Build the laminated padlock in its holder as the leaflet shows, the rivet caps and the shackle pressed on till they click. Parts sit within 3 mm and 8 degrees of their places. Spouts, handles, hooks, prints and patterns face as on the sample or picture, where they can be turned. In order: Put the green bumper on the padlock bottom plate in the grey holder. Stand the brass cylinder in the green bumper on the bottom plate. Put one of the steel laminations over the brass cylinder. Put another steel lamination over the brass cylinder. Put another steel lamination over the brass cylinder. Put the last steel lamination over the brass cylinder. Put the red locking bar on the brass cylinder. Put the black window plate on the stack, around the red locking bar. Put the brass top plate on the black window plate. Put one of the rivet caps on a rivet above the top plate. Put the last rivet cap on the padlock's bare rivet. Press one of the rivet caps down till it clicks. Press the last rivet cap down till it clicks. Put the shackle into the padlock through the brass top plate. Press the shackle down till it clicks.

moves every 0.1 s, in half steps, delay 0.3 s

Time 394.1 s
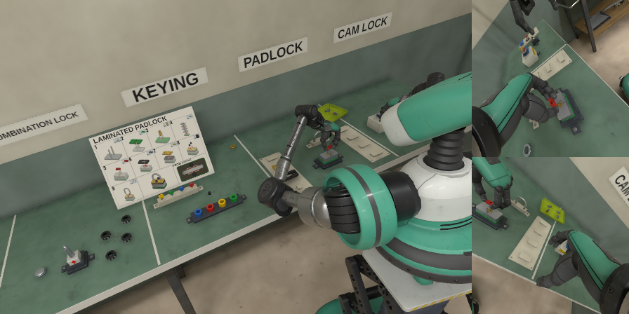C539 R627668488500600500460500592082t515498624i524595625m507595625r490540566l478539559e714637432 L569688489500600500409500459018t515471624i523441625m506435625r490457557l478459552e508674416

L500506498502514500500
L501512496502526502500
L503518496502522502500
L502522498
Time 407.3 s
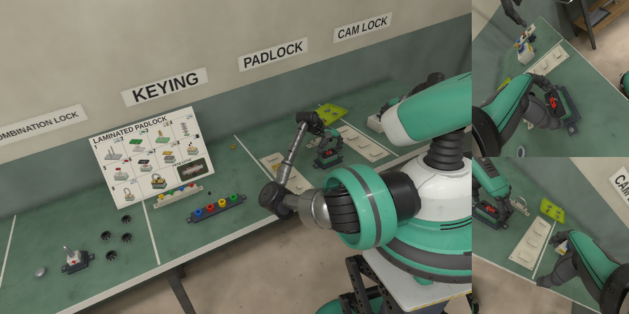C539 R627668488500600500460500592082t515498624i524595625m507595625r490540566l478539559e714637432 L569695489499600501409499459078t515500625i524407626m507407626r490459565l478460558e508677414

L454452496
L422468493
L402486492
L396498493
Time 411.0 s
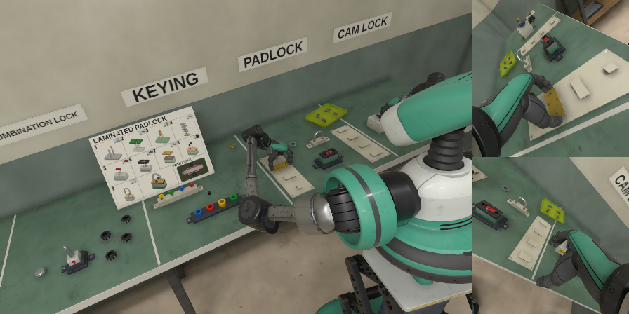C539 R627668488500600500460500592082t515498624i524595625m507595625r490540566l478539559e714637432 L518704485500600500409500459064t515492625i523413625m506413625r490460564l479461557e492674398

Lt501482499l500500498
Lm499509499r500500497l500500498
L500490498
L500478498r499499498l500499498
L502456500
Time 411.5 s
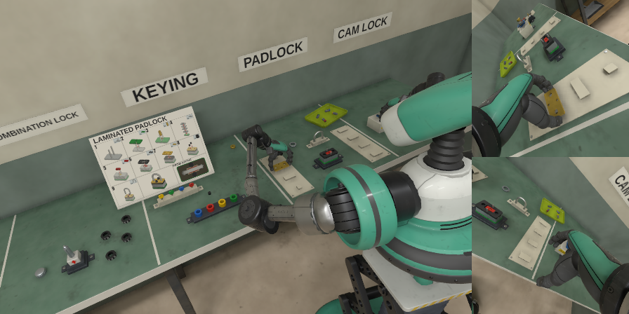C539 R627668488500600500460500592082t515498624i524595625m507595625r490540566l478539559e714637432 L518704485500600500409500459063t515493625i524415626m507415625r491460560l479461555e492674398

L506438501
L522428501r500499499l500499499
L540430502
L570448504
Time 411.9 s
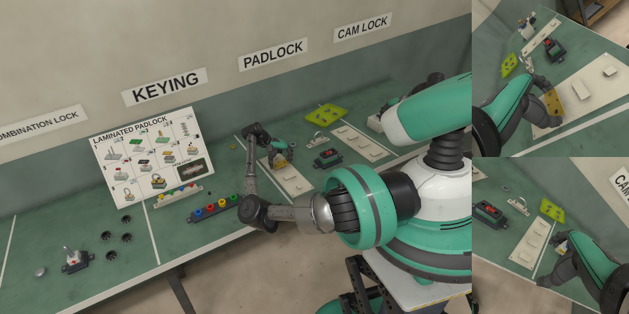C539 R627668488500600500460500592082t515498624i524595625m507595625r490540566l478539559e714637432 L518701485500600500409500459063t515493625i524415626m506415625r490459558l479460552e492673399

L592470507r500499499l500499499
L604488507
L604494507
L604498507e530506530
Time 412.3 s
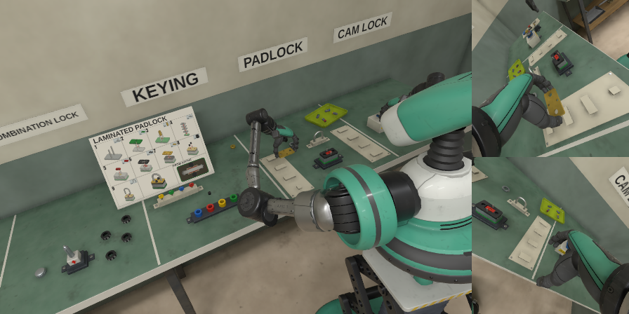C539 R627668488500600500460500592082t515498624i524595625m507595625r490540566l478539559e714637432 L526686486500600500409500459063t515493625i524415626m506415625r490458557l478459551e493670404

L600498506
L590498507502500498500
L578498505
L560502504
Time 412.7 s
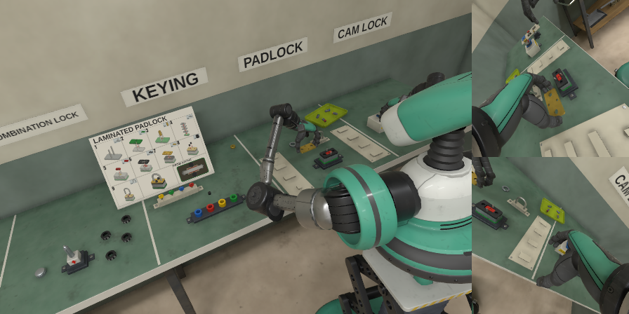C539 R627668488500600500460500592082t515498624i524595625m507595625r490540566l478539559e714638432 L548685487500600499409499459063t515493625i524415626m506415625r490458556l478458551e499671410

L544504502
L526508500
L510508499
L502506500
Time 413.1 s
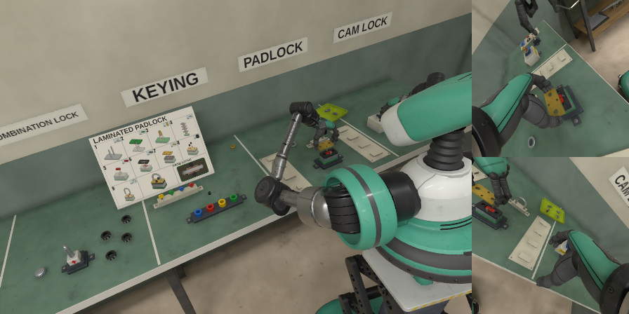C539 R627668488500600500460500592082t515498624i524595625m507595625r490540566l478539559e714638432 L565685489500600500409500459063t515493625i524415626m506415625r490458556l478458551e506672416

hold
hold
hold
hold
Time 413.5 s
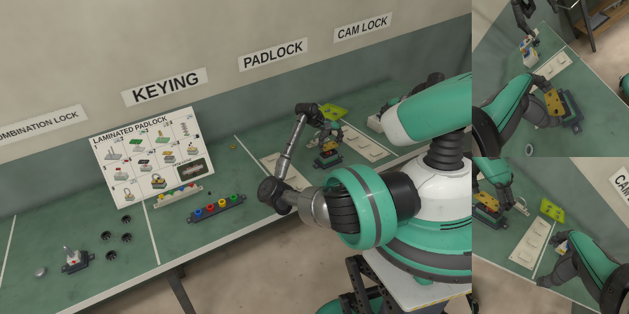C539 R627668488500600500460500592082t515498624i524595625m507595625r490540566l478539559e714638432 L569686489500600500409500459063t515493625i524415626m506415625r490458556l478458551e508673416

L500506500
L502512500
L502514500
L500512500
L500512500
L500510500
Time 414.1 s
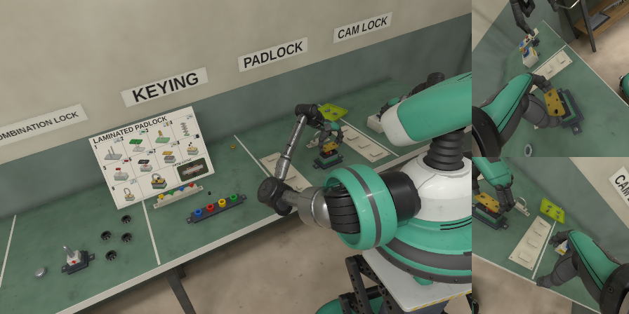C539 R627668488500600500460500592082t515498624i524595625m507595625r490540566l478539559e714638432 L569687489500600501409500459063t515493625i524415626m506415625r490458556l478458551e508674416

L500510500
L500510500
L500508500
L500506498
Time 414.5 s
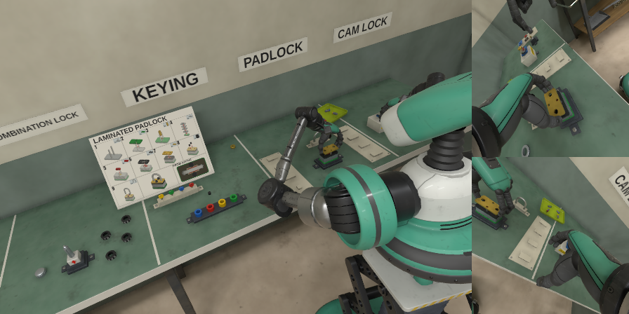C539 R627668488500600500460500592082t515498624i524595625m507595625r490540566l478539559e714638432 L569691489500600500409500459063t515493625i524415626m506415625r490458556l478458551e508675415

hold
hold
hold
L500502500
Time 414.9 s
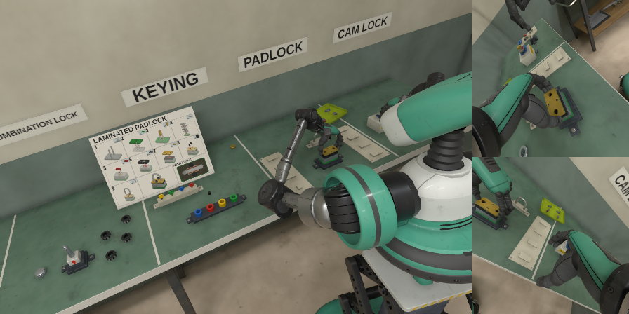C539 R627668488500600500460500592082t515498624i524595625m507595625r490540566l478539559e714638432 L569693489500600500409500459063t515493625i524415626m506415625r490458556l478458551e508676415

L500504500
L500506500
Lt500486499i499507500m500507499
L500502500t500495500i500502500m500502500
Lt500501500i500499500m500499500
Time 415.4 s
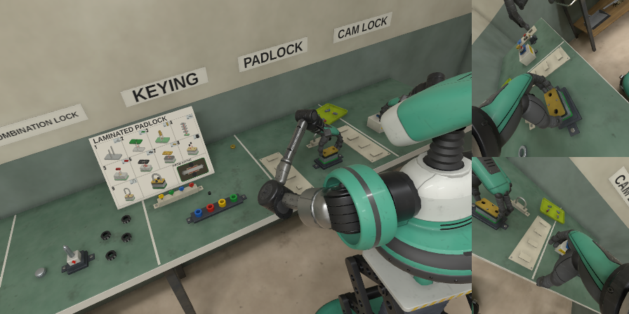C539 R627668488500600500460500592082t515498624i524595625m507595625r490540566l478539559e714638432 L569693489500600500409500459063t515493625i524415626m506415625r490458556l478458551e508676414

Lt500501500i500499500m500499500
Lt500501500i500498500m500498500
Lt500502500i500497500m500498500
Lt500504500i500496500m500496500
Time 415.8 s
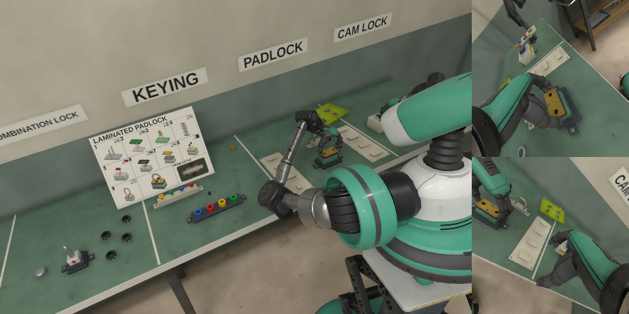C539 R627668488500600500460500592082t515498624i524595625m507595625r490540566l478539559e714638432 L569694489500600500409500459066t515494625i524414626m506413626r490458556l478458551e508676414

hold
Lt500502500i500498500m500497500r500502503l500501501
Lr500502506l501502505
Li500499500r500502506l500502504
Lr500500503l501502506
Lr500500502
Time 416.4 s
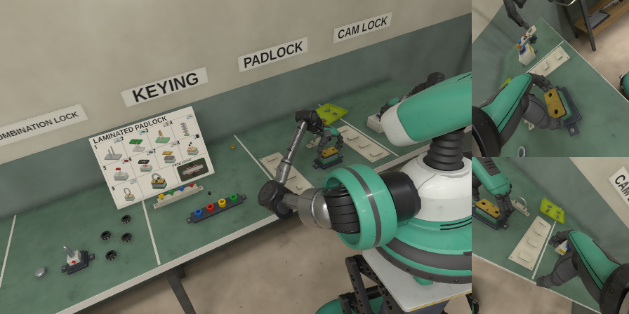C539 R627668488500600500460500592082t515498624i524595625m507595625r490540566l478539559e714638432 L569694489500600500409500459074t515498625i524409626m506409626r490458556l478458551e508676414

Lr500500502l501500504
Lr500500502l500500502
L500496500r500500502
L500488500r500500502
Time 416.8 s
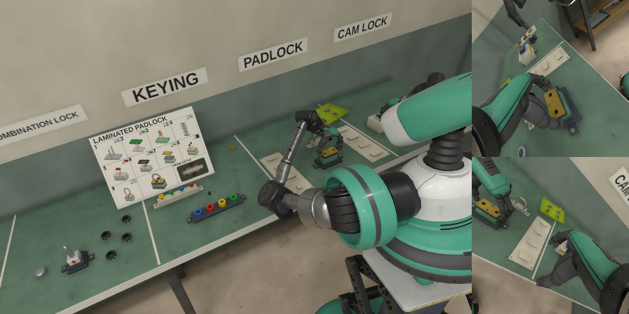C539 R627668488500600500460500592082t515498624i524595625m507595625r490540566l478539559e714638432 L569694489500600500409500459075t515499624i524408626m506408626r490460562l479461557e508676414

L498478498t500498500i500502500m500503500
L493462493t500492500i500507500m500508500
L480450483t500489500i500511500m500512500
L455458463t500489500i500511500m500512500
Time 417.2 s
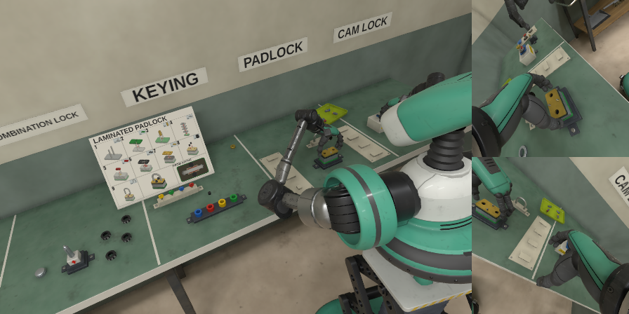C539 R627668488500600500460500592082t515498624i524595625m507595625r490540566l478539559e714638432 L569692489500600501409500459075t515499624i524408626m506408626r490460565l478461559e508676415

L431478446t500490500i500511500m500512500
L418494436t500490500i500512500m500513500
L414500433t500490500i500513500m500511500
L414502433t500490500i500506500m500506500
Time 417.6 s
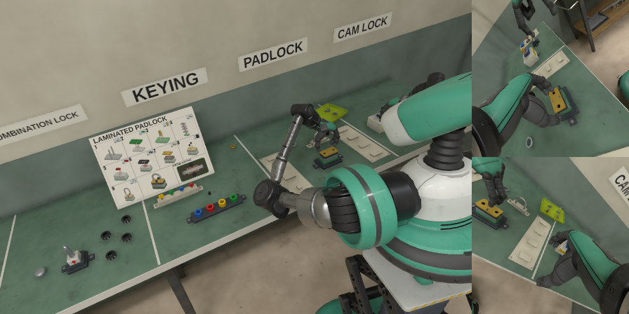C539 R627668488500600500460500592082t515498624i524595625m507595625r490540566l478539559e714638432 L564685485500600501409501459054t515489625i524419626m506420626r490460566l478461559e504674413

L414502433t500500499m500502499
L415502431t501495499i499504499m500504499r500500499
L413502431t500498500i500502500m500501500r500500501
L412502433t500497500
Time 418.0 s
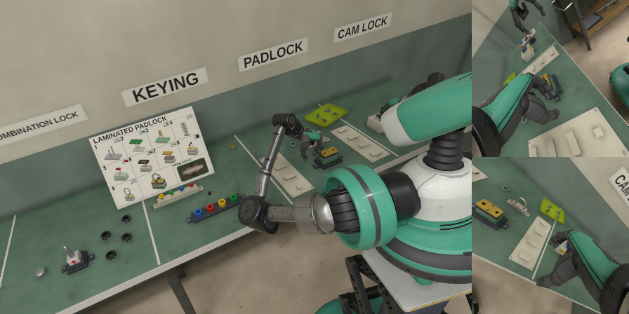C539 R627668488500600500460500592082t515498624i524595625m507595625r490540566l478539559e714638432 L545684470500600501409501459027t515476625i524433626m506433626r490460566l478461559e492674398

L412502433t500499500i500501500m500501500r500500501
L414504433t501492498i499505498m500504498r500500498l500500499
L414504433t500499500i500500499m500499500r500500499l501500500
L418504436i500498501
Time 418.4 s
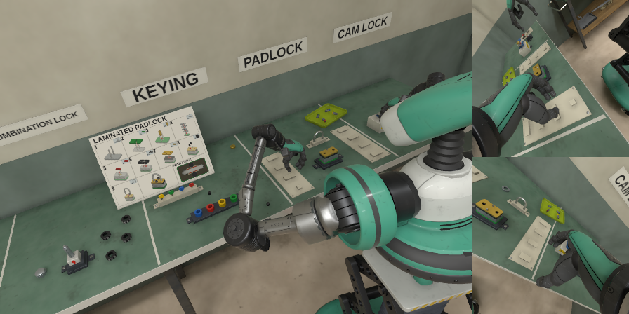C539 R627668488500600500460500592082t515498624i524595625m507595625r490540566l478539559e714638432 L526684456501600501409501459024t515473624i524434626m506435625r490460566l478461559e482670379

L424510441498500502500i501497501m500497501r500500501l500500501
L436528451
L453542463
L471548478
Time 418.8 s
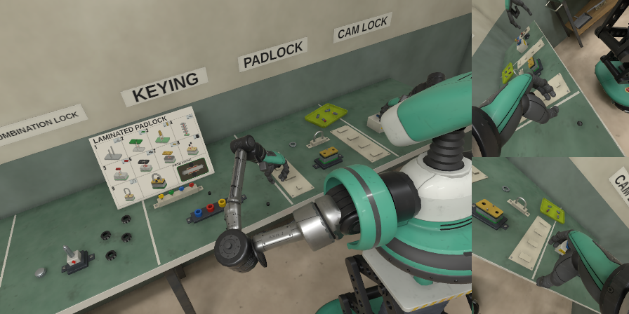C539 R627668488500600500460500592082t515498624i524595625m507595625r490540566l478539559e714638432 L511684444501600501409501459020t516471624i523435625m506435625r490460565l479461559e477662359

L485544490
L494532497
L498520500
L500510500
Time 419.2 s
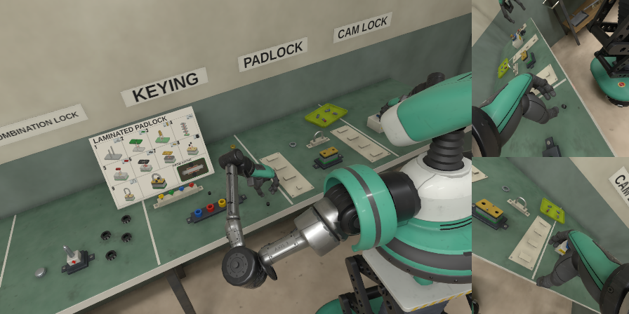C539 R627668488500600500460500592082t515498624i524595625m507595625r490540566l478539559e714638432 L501692436500600501409501459023t515472624i524435625m506434625r490460566l478461560e482669351

hold
hold
hold
L500506500t500499500m500501500
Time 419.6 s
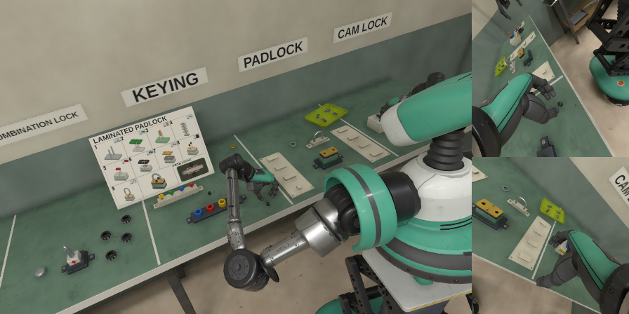C539 R627668488500600500460500592082t515498624i524595625m507595625r490540566l478539559e714638432 L500697436500600500409500459023t515472624i524435625m506434625r490460566l478461560e483671350

L500514500t500495499i499503499m500503499r500500499l501500499
L502524500t500499500i499500500m500501500r499500500l501500500
L502528500t500496499i499502499m500502499r500500499l500500499
L500528500t500493498i500503499m500503499r500500497l500500497
L500524500l501500497
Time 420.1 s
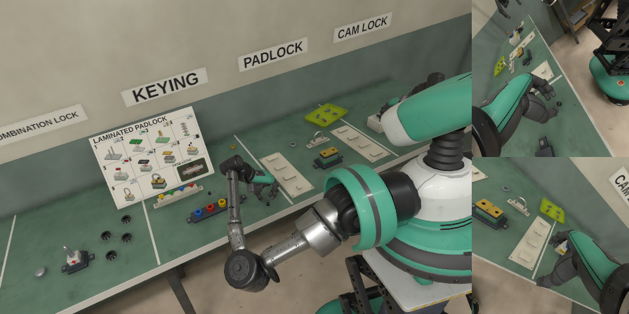C539 R627668488500600500460500592082t515498624i524595625m507595625r490540566l478539559e714638432 L500699436500600500409500459019t515470624i524436625m506436625r490460566l479461559e483671350

L500516500i500502500r500500497l501499497
L500510500t500506502i500496501m500498501r500500503l500500503
Lt500503502i500498501m500500501r500500502l500500502
Lt500506502m500497501r500500502
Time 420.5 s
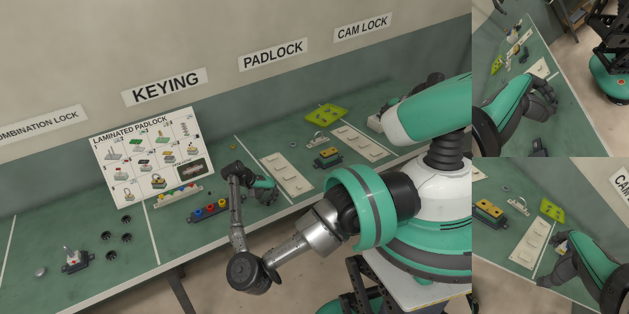C539 R627668488500600500460500592082t515498624i524595625m507595625r490540566l478539559e714638432 L500704436500600500409500459010t515463622i523439624m506439624r490460563l479461557e484673349

Lt500501501m500501501r500500501l500500501
Lt500496501i500503501m500504501
hold
Lt500495500i500504500m500506500
Lt500494500i500506500m500506500
